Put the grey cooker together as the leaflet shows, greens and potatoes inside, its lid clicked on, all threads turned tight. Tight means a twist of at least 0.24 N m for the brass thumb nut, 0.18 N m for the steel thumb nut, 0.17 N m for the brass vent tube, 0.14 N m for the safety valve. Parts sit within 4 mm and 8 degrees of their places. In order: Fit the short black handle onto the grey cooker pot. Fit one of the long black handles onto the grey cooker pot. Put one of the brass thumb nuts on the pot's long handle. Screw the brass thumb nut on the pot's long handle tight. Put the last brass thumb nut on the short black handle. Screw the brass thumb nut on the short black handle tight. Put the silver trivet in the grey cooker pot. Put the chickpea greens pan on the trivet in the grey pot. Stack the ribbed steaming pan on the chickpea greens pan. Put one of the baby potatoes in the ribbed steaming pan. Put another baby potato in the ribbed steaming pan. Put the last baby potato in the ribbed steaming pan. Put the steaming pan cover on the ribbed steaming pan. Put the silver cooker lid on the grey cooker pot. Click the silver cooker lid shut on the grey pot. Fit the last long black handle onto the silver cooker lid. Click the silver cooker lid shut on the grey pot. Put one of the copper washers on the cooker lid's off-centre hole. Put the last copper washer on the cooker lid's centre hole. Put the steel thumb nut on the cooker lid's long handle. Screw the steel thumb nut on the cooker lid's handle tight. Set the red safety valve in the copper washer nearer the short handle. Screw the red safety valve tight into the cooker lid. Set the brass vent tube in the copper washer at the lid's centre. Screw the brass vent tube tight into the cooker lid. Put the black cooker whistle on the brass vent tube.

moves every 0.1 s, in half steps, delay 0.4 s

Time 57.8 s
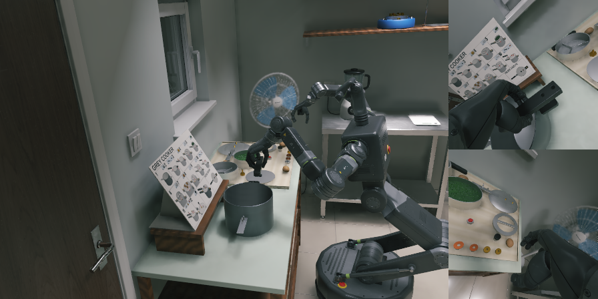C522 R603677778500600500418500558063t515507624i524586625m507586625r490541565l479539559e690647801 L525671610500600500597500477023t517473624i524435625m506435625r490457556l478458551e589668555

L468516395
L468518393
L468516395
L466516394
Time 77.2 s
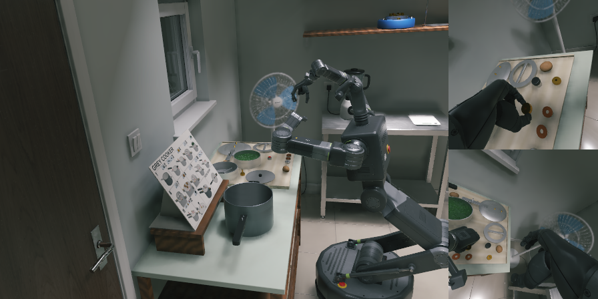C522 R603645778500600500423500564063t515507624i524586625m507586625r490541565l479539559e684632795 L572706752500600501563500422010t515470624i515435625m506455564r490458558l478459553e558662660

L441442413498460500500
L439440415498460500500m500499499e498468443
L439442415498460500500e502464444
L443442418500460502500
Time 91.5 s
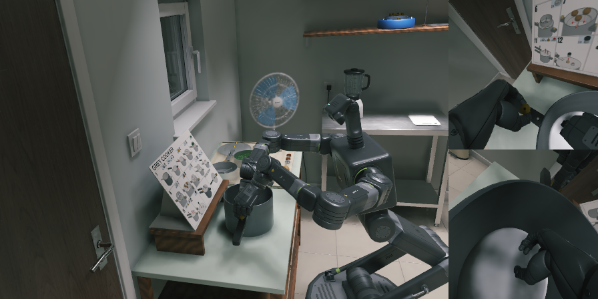C522 R510722582507599513453514413033t515523624i524572625m507570626r490541566l479539560e546665670 L505692550487597518574497567010t515470625i516435626m506456565r490457558l478459553e574656494

Rm499502501 Lt501491498
Ri502515502
L500498500t501494499i501506499
Rm500502500 L500492498m500501501l501500500
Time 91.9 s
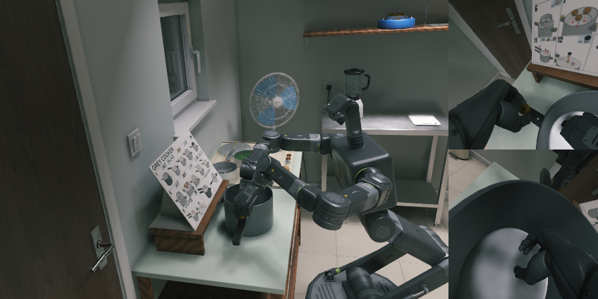C522 R510722582507599512453514413032t515523624i524571625m507570626r490541566l479539560e546665670 L505692550487598518574497567010t515470624i516436625m506455564r490457557l478459552e574656494

L503486496r500500501
L507488493i500506498m500501502l501501501
L511496491500500502500
Ri502515501
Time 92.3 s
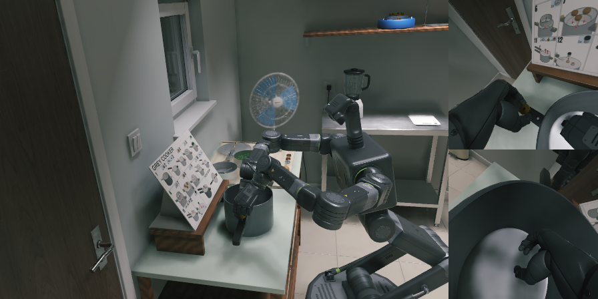C522 R510722582507599512453514413032t515523624i524571626m506570626r490541566l479539560e546665670 L505692550487598518574497567011t515470624i516436625m506455563r490457556l478458551e574656494

L502502498
Ri503514501
Rm501500500
hold
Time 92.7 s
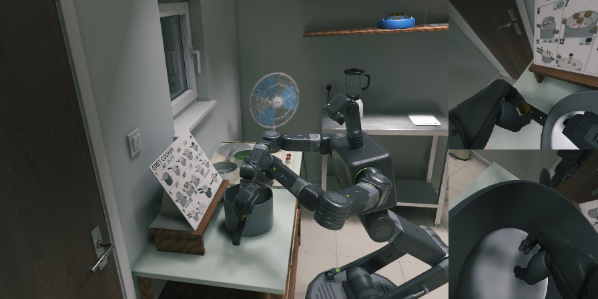C522 R510722582507599512453514413033t515523624i524571626m506571626r490541566l479539560e546665670 L506690549487597518574498567010t515470624i515435625m507456565r490457557l479459552e575656492

Ri502514502
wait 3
Ri502513502m499500500 L497500504
L495500505
Rm499500501 L493500509502498502500
L493502509
Ri502513503 L495502509
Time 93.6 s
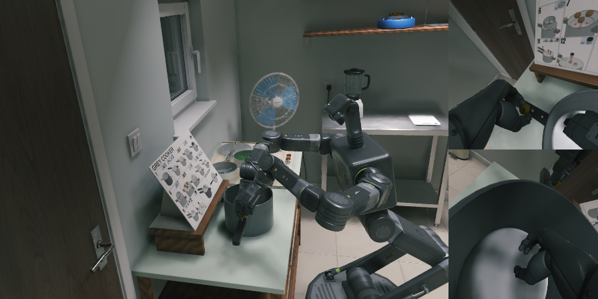C522 R510722582507599512453514413033t515523624i524571625m507571625r490541566l479539560e546665670 L507690548486597518574498567010t515470624i515435625m507456565r490457557l479459552e576656492

L495504509500500502500
Rm501501500 L495506507
L497508504
L498510500
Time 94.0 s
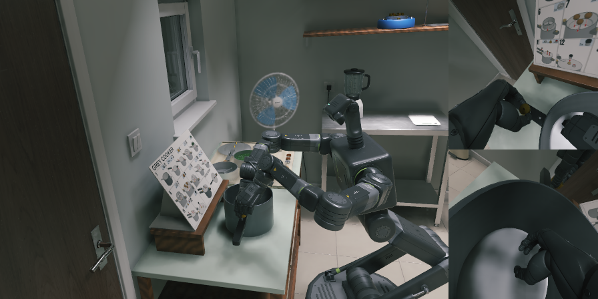C522 R510722582507599512453514413032t515523624i524571625m506570625r490541566l479539560e546665670 L506690550485597519574498568010t515470624i515435625m507456565r490457557l479459552e575656493

L500510500
Ri502513501 L500510500
L500510502
L498510502t499493498i501507498
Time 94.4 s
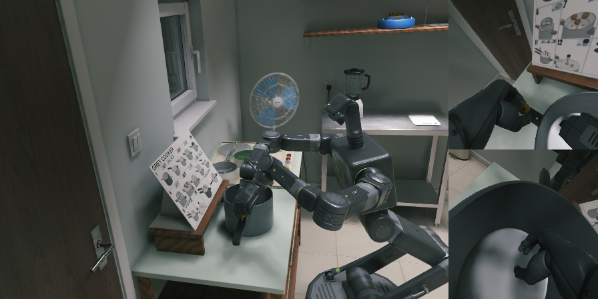C522 R510722582507599512453514413032t515523624i524570626m507571626r490541566l479539560e546665670 L505692551484597519574499568010t515470624i515435625m507456565r490457557l479459552e574657493

Lt499494499i501506499
hold
Rm499500500
Lt500494498
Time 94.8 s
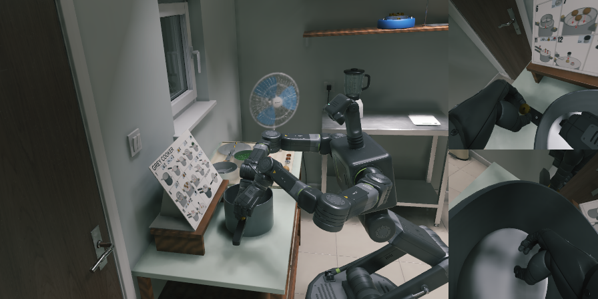C522 R510722582507599512453514413032t515523624i524570626m507571625r490541566l479539560e546665670 L505694551484597519574499568010t515470624i515435625m507456565r490457557l479459552e574658493

hold
hold
L500500502
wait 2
L500500502500516500500t500490497i501511497
L500500502500536500500t500488497i502513497m500499499l500499500
L498500500502568498500t501488497i502513496r500500499l500499499e542516459
L498500500500594498500t501487497i502515496m500499498
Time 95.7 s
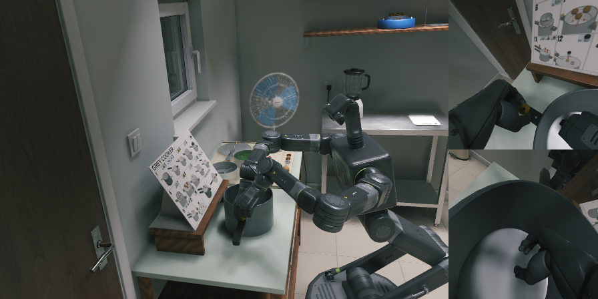C522 R510722582507599512453514413032t515523624i524570625m506571625r490541566l479539560e546665670 L505694551484597519574499568010t515470624i515435625m507456565r490457557l479459552e574658493

L498500502500602500500t502484495i503518494
L496500501502602500500t502481494i504521493
L495500503502600500500t502478492i504524491e507518493
L495500503502598500500t503475491i504526490r499499499
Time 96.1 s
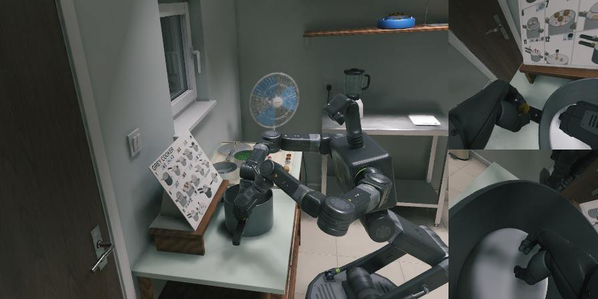C522 R510722582507599512453514413032t515523624i524570625m506571625r490541566l479539560e546665670 L505694551490597522588498547009t514469624i515435625m507455564r490457557l478458552e578660489

L495500503500600502500t503473489i504527489
L496500501500606500500i505525489
L495500503500610500500i503524490
L494500503502610500500i499521491
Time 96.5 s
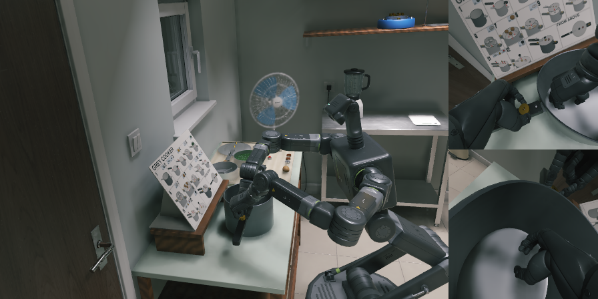C522 R510722582507599512453514413032t515523624i524570625m506571625r490541566l479539560e546665670 L505694551508597523597498477009t515469624i516436625m507455563r490458557l478458551e583665484

L494498501496592512500t500485495i502512496
L498494500491554537500t497499500i502501500
R507540511 L500494498492522547500t495501500i503499500
Ri501512502 L500494498496506532500t495501499i502498500
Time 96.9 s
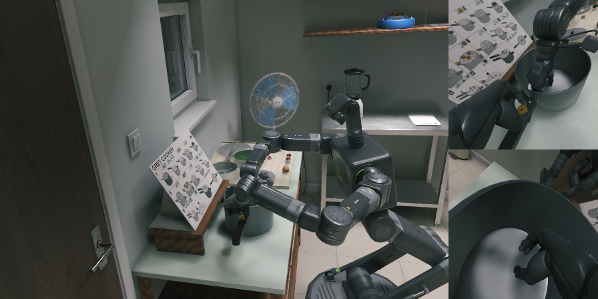C522 R510722582507599512452514413033t515523624i524571625m506571625r490541566l479539560e546665670 L506694551521597512557498418005t517468624i517441624m507455563r489457556l478458551e573668492

Lt496501499i501499500
Ri502511502 Lt497501499i501498500
Lt497504500i499494500m500501504r500501502l500501501
Lt497505500i497492500m500501506r500502506l500500503
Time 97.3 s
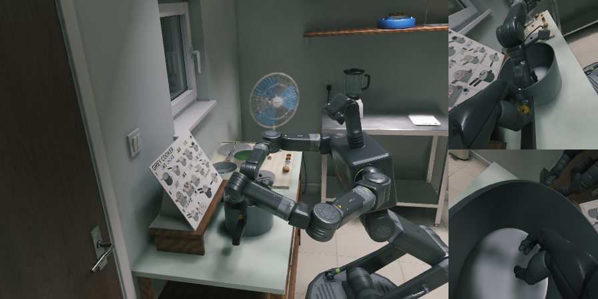C522 R510722582507599512453514413033t515523624i524571625m506571625r490541566l479539560e546665670 L506694551505600501516500401009t520470625i519439625m507455563r489457556l478458551e570669496

Rm501500500 Lt497505500m500500506r500501504l500501504
Lt499502500i497498500m500500506r500502506l501503504
Lm500501505r500501505l501502505
Lt501499500m500501504r501502503
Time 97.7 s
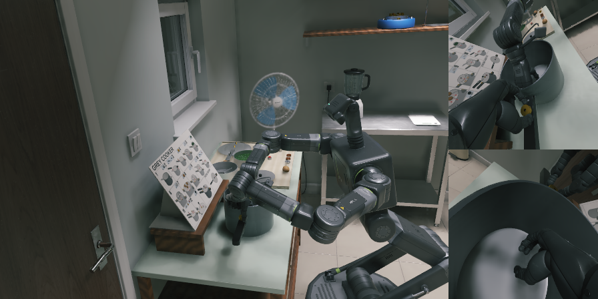C522 R510722582507599512453514413032t515523624i524570625m506571625r490541566l479539560e546665670 L505694551500600500516500401014t517474624i520435625m507455564r489457556l478458551e571669495

Lr500500502
hold
Ll500500501
L500500502500494500500
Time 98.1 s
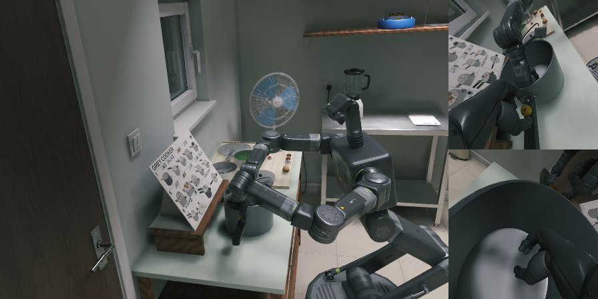C522 R510722582507599512453514413032t515523624i524570625m507571625r490541566l479539560e546665670 L505694551500600500516500401020t514478624i516430625m507456572r490460564l478461557e571669495

L498500502500458500500
L498500500498416500500e546486456
Rm499500500 L500498500500396500500
L502496502502396502500
L499498504500396500500
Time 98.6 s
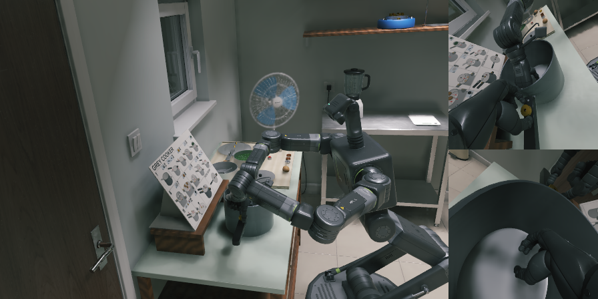C522 R510722582507599512453514413032t515523624i524570625m507571625r490541566l479539560e546665670 L505694551500600500517500401019t515477624i516430625m507457574r490460566l478461560e571669495

L499498504500396500500
L500500502500394500500
Rm501500500 L498500502500388500500
L498500502500382500500
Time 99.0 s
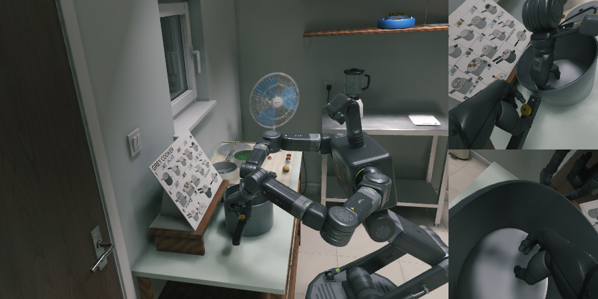C522 R510722582507599512453514413032t515523624i524570625m506570625r490541566l479539560e546665670 L505694551500600500573500432019t515477624i516430625m507457574r490460566l478461560e579666487

L497500504500380500500
L498498502498388500500e442468573
L500498502498430500500
hold
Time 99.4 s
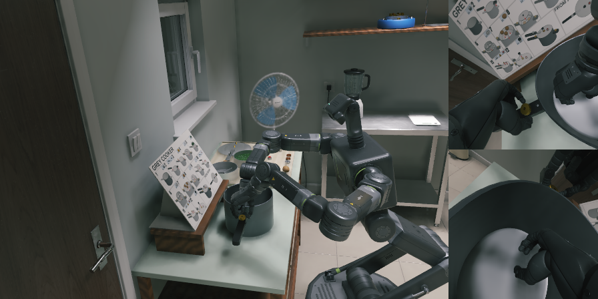C522 R510722582507599512453514413032t515523624i524570625m506570625r490541566l479539560e546665670 L505694551500600500600500501019t515477624i516430625m507457574r490460566l478461560e577662490

L500500500498494498500
hold
hold
hold
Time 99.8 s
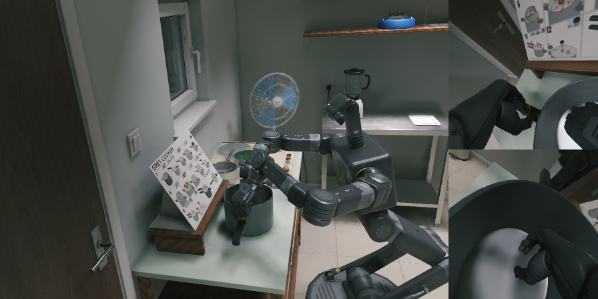C522 R510722582507599512453514413032t515523624i524571625m507570625r490541566l479539560e546665670 L505693551499600500575500566019t515477624i516430625m507457574r490460566l478461560e567657501

hold
L500500500
hold
hold
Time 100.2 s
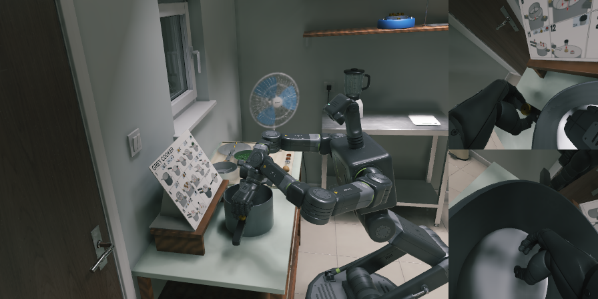C522 R510722582507599512453514413032t515523624i524570625m507570625r490541566l479539560e546665670 L505693551500600500574500568019t515477624i516430625m507457574r490460566l478461560e566657502

Lt500501500i500498500
L498502502t500496500i500503500
L496504501
hold
Lt500497500i500503500
Lt500497500
Li500503500
Lt500495499i500504499l501500499
Lt501485496i502514496m500500498r500500498l501500498
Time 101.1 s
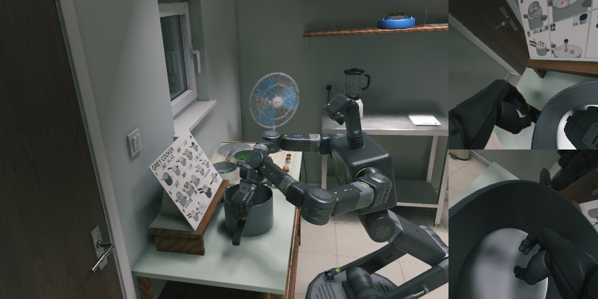C522 R510722582507599512453514413032t515523624i524570625m507570625r490541566l479539560e546665670 L505694551500600500574500568013t515473624i516433625m507457574r490460566l478461560e566657502

Lt502476491i503523491m500500497r500500497l501500497
L500498502500508500500t503475490i504524490m500500497
L500498502500548500500t502474490i504525490m500500497r500500497l501500497e527502465
L498500502502590500500m500500497r500500497
Ri501511502 L500500498500614500500t502476491i505524491m500500497l500500498
L500500498500618500500t501478492i504520492m500500497r500499497l500500498e559530435
L500498498500616500500t500481493i502517494m500500497l500499498
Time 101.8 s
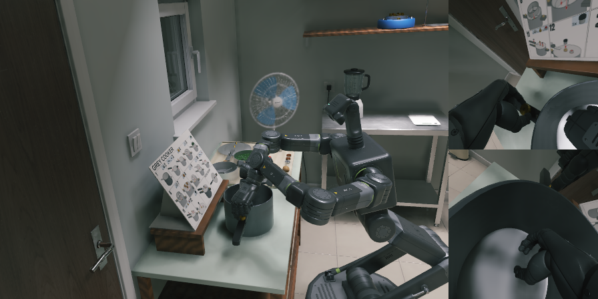C522 R510722582507599512453514413032t515523624i524570625m507570625r490541566l479539560e546665670 L505694551500600500575500566008t516469623i515436624m507457571r490460563l479461557e566657502

L498498500502610500500t501482494i498515494m500500497r500499497l500499498
L496500497502604500500i501515495m500500497l500499498
Ri502510502 L496500497502604500500t500484495i502513496m500499498r500499498
L496498499502608500500t498486496i502511497l500499499
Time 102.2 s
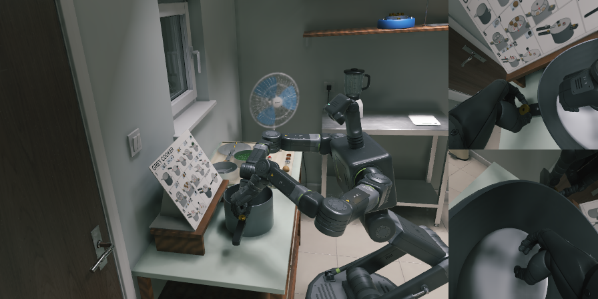C522 R510722582507599512453514413032t515523624i523571625m507570625r490541566l479539560e546665670 L505694551501600499600499501007t516469624i520438624m507456567r490460560l479461554e576661490

L494500499502614500500t497487496m500499499r500499499
L494498501502598500500t498492498i501506498
L496496501502558500500t500499500i500501500m500501500r500501500l500501500
L496496501502514500500t499500500i500499500
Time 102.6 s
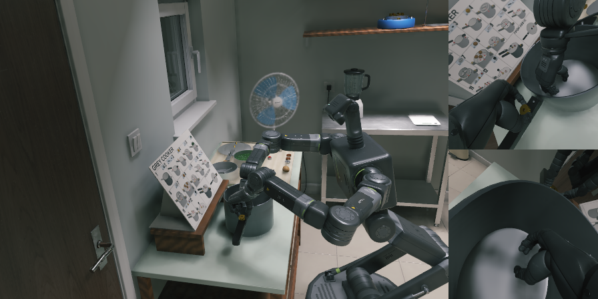C522 R510722582507599512453514413032t515523624i523571625m507570625r490541566l479539560e546665670 L505694551501600499573499432008t518470624i516437625m507456564r490459557l478459552e579667487

L496498501500478500500t499501500i500498500
L498498502500448500500t498501500i500498500
L498498502500420500500t498502499i500498500
L500498502500402500500t499502499i500497500
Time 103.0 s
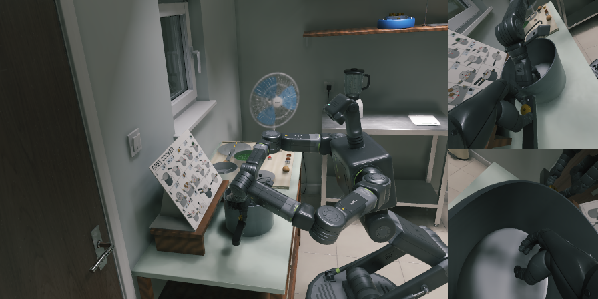C522 R510722582507599512453514413032t515523624i524570625m507570625r490541566l479539560e546665670 L505694551500600500518500402010t520471624i516437625m507455563r490458556l478459551e571670494

L499500504500398500500t499502499i500499500
L499500504500396500500t500501500
L500500502500394500500t499501500i500499500m500500504r500501502l500500503
L500498502500392500500t498501500i499498500m500500506r500499505l501501503
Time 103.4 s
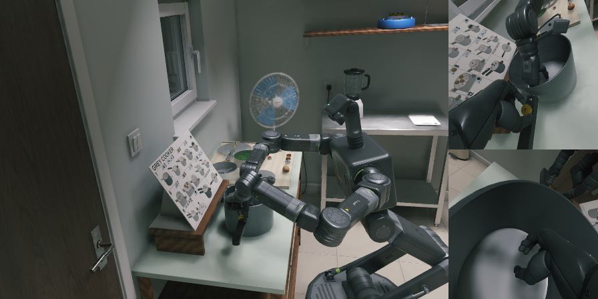C522 R510722582507599512453514413032t515523624i524570625m507570625r490541566l479539560e546665670 L504694551500600500549500413013t519473624i516434625m507456563r490459557l478460551e575669490

L500500502500390500500t498501500i499497500m499500508r500500505l501501506e465470536
L498500502500390500500t498499501i499501501m499500508r500500507l501501506
L498498502500388500500t498497501i499503501
L498500502498394500500i500504500e444472571
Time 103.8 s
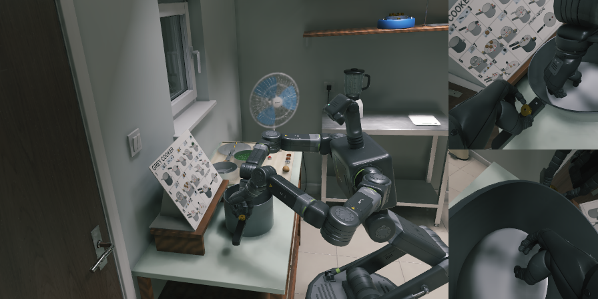C522 R510722582507599512453514413032t515523624i524570625m507570625r490541566l479539560e546665670 L505694551500600500595500467016t518475624i516433625m507456564r490460557l478460552e579666487

L500500502498432500500e467468548
L500502502498482498500t500493499i501509498m500500499
Ri502511502 L500502500498544498500t501485495i502516495m500500497r500500497l500500498e527496467
L500502500500592498500t503477492i504524491l501500497
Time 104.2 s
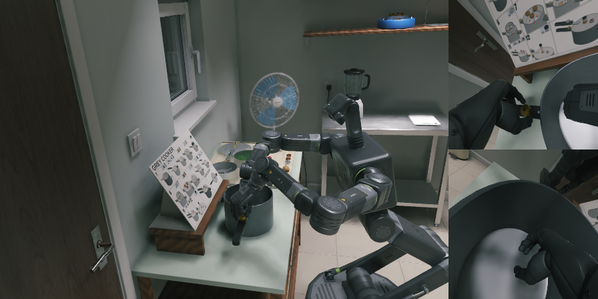C522 R510722582507599512453514413032t515523624i524570625m507570625r490541566l479539560e546665670 L504694551500600501590500543016t516475624i515432626m506457574r490460565l479461559e570661496

L502502500500616498500i504521492m500500497r500500497
L500500500500620500500t501480493i503519493m500500497r500500497l501499497
L500500500500614500500m500500497
L498500500500608500500t500483495i501517494m500500497r500500497l500500498
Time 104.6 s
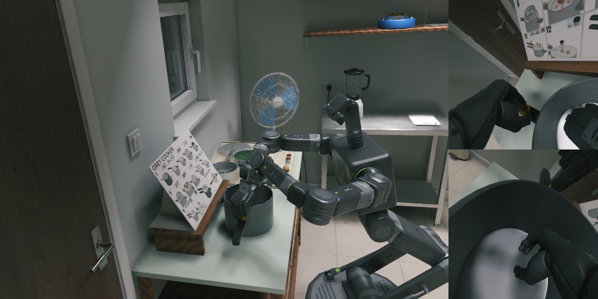C522 R510722582507599512453514413032t515523624i524570625m507570625r490541566l479539560e546665670 L504694551500600500581500558010t515471624i515437625m506457573r490460565l479461559e568657500

Ri501511502 L498500498502606500500t500485495i501515495m500500497r500500497l500500498
L496500497502606500500t500486496i502513496m500500497l500500498
L496500497502608500500t499489497i502510497m500500497r500499498l500499498
L496500499502610500500t497491498i501508498m500500497
